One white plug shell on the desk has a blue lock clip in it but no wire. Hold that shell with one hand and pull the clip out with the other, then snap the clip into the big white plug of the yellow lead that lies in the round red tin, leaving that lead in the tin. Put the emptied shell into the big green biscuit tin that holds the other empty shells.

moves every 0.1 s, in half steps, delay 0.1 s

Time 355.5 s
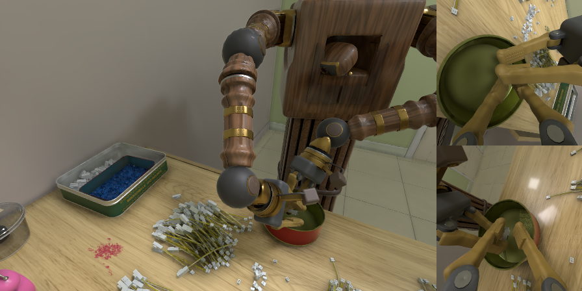C530 R546600340568566532470565430017e516516386 L539603346447575462432435466006e639533367

R502496514
hold
hold
hold
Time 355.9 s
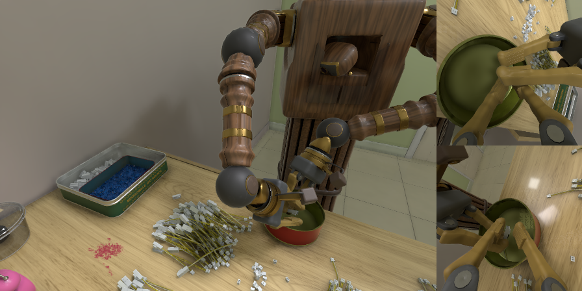C530 R546600340568566532470565430017e516515386 L539603346447575462432435466006e639533367

hold
hold
R503496513500500500483
hold
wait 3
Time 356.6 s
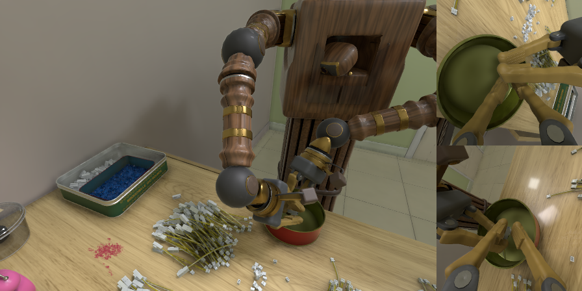C530 R546600340568566532470565430008e516515386 L539603346447575462432435466006e639533367

hold
R503496515
hold
hold
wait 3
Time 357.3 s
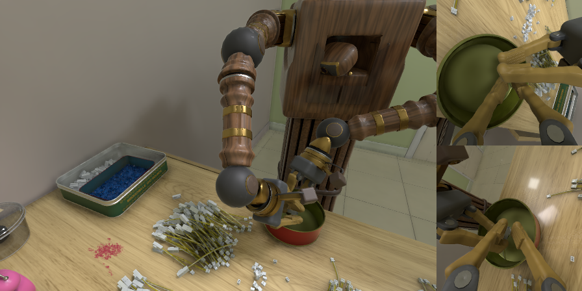C530 R546600340568566532470565430008e516515386 L539603346447575462432435466006e639533367

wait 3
L502500505
L499500506
hold
L498500508
hold
L499500506
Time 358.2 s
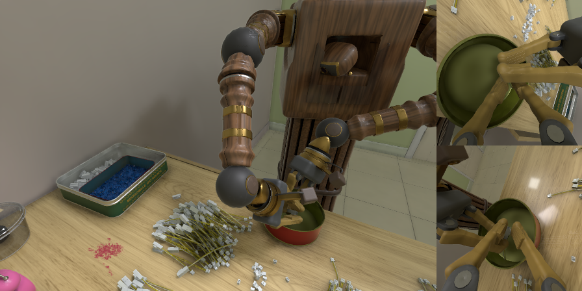C530 R546600341568566532470565430008e516515386 L539603346447575462432435466006e639533367

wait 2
L499500506500502500510
L499500506500502500508
R503494511
hold
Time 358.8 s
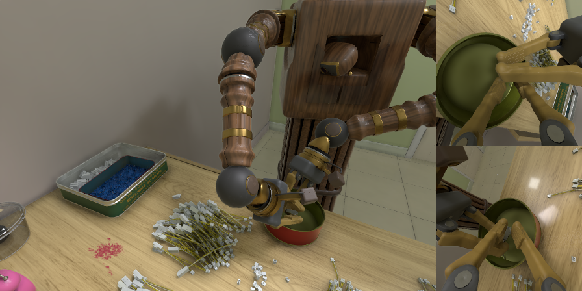C530 R546600340568566532470565430008e516515386 L538603346446575462432435466014e638533367

hold
hold
R502496510498502504500 L511484514e505500498
R502500510496506507500 L519466525e515490492
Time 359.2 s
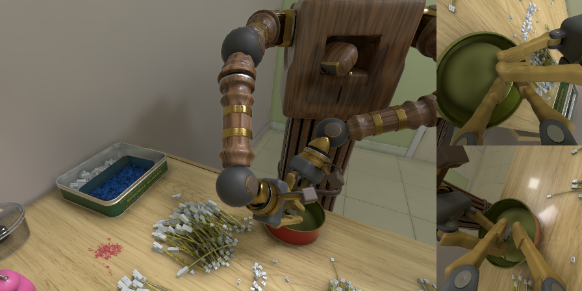C530 R546600340568566532470565430008e516515386 L539603347446575462432435466014e639533367

R503506508490510515500 L527442539e525478486
R502512505485516526500 L533430549498498499500e529468483
R501516503480520539500e524446492 L533424555e523464485
R501522503476522546500e539438491 L529424558497498496500e518462487
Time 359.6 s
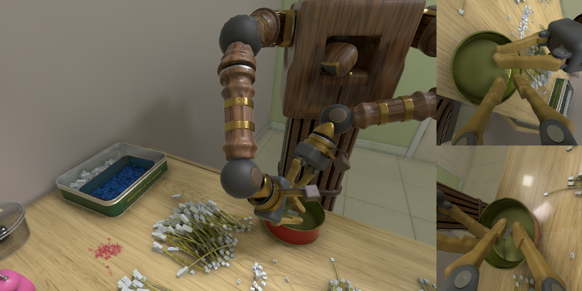C530 R547601340562575523458556429008e515506386 L543593353447575461432434466014e644529365

R502526501473522556500 L525426560497496496500
R502528501473520562500 L523426561497496496500
R502532501473518569500 L521422569495494497500
R502534501474510572500 L518418574493494496500
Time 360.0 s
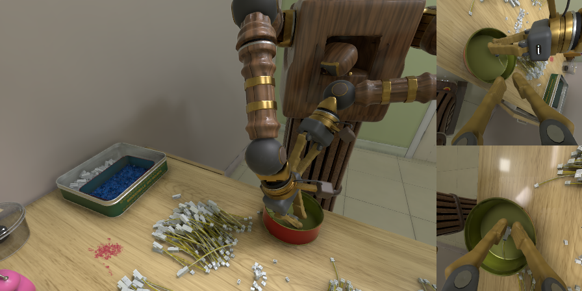C530 R547606340537593506437530429008e525492385 L547581362448575459432435466014e644522363

R506532501478488565500 L514420577491494495500
R510526503482462552500 L510426573493494496500e477468502
R514518507489438535500 L505440561493496496500
R517510511494424521500 L503452551496496495500
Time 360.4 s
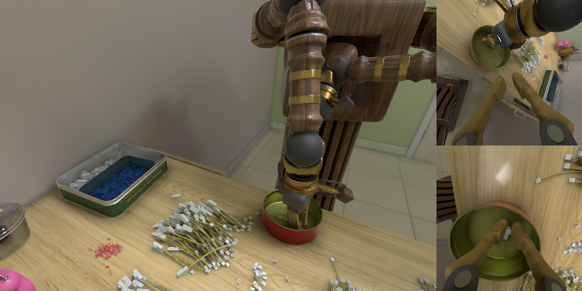C530 R549611340507600498442503419008e546490383 L549570372451574454432435467014e640516364

R517504515497418510500 L501464541496496495500
R516500517500416504500 L500470536495496497500
R515498519501416503500 L500474531
R512498520499416502500 L500478527496498498500
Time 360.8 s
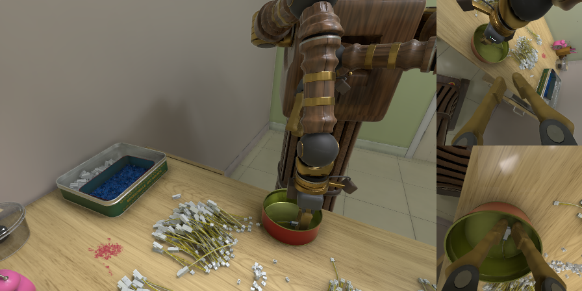C530 R551612342503600500483500401008e548490383 L549564378453574452432435467014e635513365

R511500519499428502500 L499482524496498498500
R507500517499440502500 L499486520
R504500513498458504500
R503502511498470504500 L499494511
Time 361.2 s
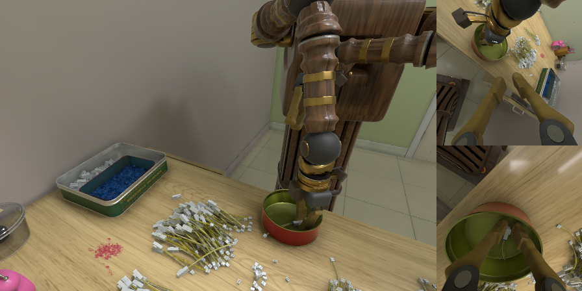C530 R552612344502600500518500402008e547489383 L549562381454573450432435467014e632511366

R503500508498482504500
hold
hold
hold
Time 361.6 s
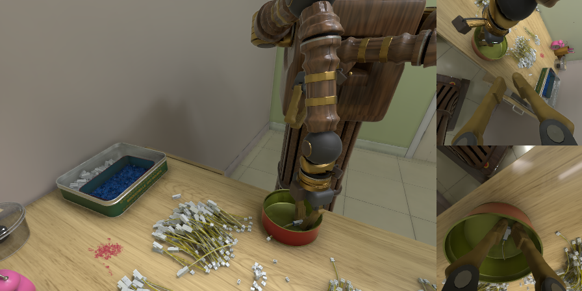C530 R552612344500600500526500403008e547489383 L549562381454573450432435467014e632511366

R503498504500500500512
hold
hold
hold
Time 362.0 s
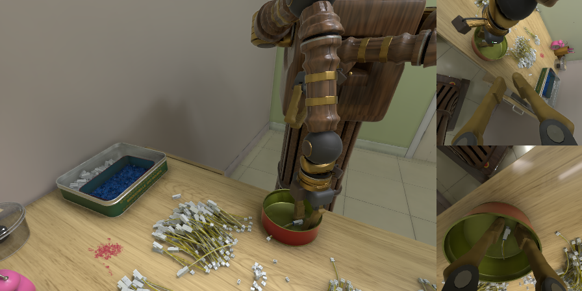C530 R553612344500600500526500403020e548489383 L549562381454573450432435467014e632511366

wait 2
R495476504500504500500
R487450507500512500500
R467426512497534501500
R447416520499556502500e480448517
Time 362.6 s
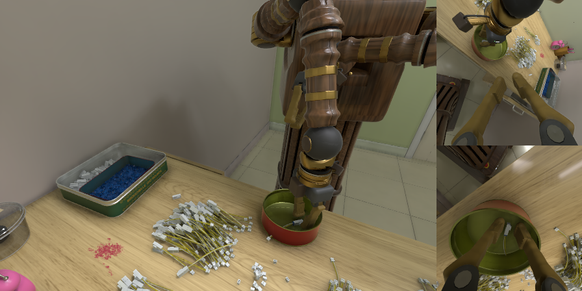C530 R551607345500600500520500402020e547484385 L549562381454573450432435467014e632511366

R429424524499574502500e476452517
R418436528500586500500e470464514
R414452528500590500500
R411462529500594500500
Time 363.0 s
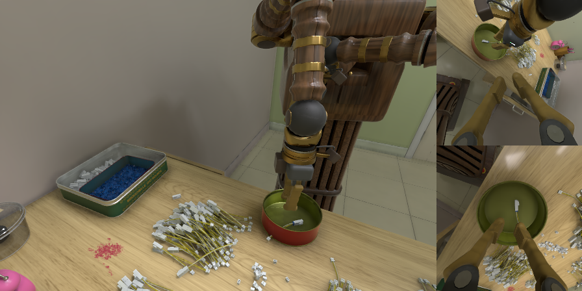C530 R539596348499600499478499402020e543473389 L549562381454573450432435467014e632511366

R410472530500594500500
R410478530498594499500
R410484530497594501500
R408488529497594501500
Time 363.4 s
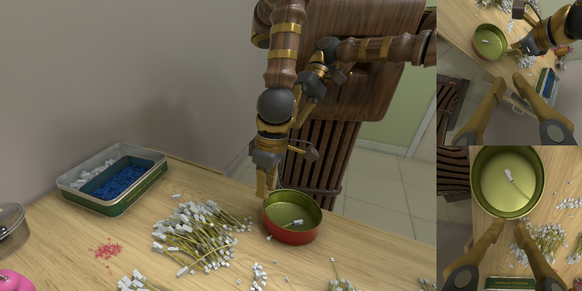C530 R525593353499600499433499426020e537469392 L549562381454573450432435467014e632511366

R408492529499594502500
R408496529499594502500
R408498529497594501500
R410502530497594501500
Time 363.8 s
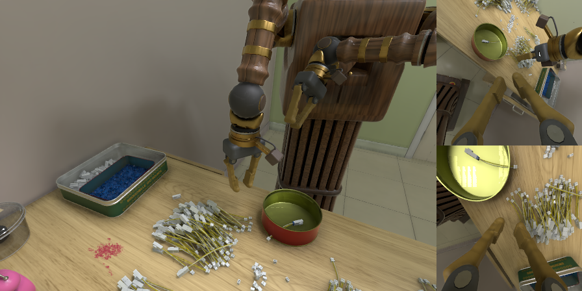C530 R511592357498600499405498468020e531469393 L549562381454573450432435467014e632511366

R408504529497594501500e474538485
R408506529497594501500e478544482
R408510529497594501500e476548481
R408512529497594501500e474552480
